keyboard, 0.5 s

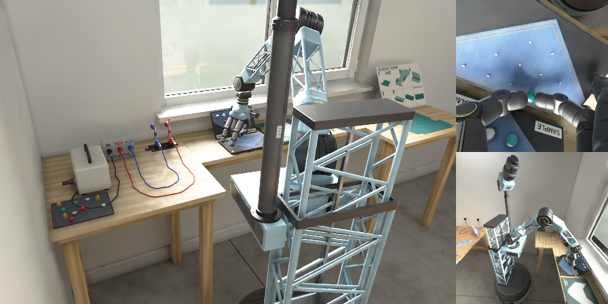R 82 741 1630, -4 100 -5, -63 -6 -78, 8, tips 0 -19 158, 30 95 177, 0 13 160, -30 95 177. Base. Camera 773, 1 46 89, 100 -3 0

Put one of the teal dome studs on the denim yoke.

> f8 x8
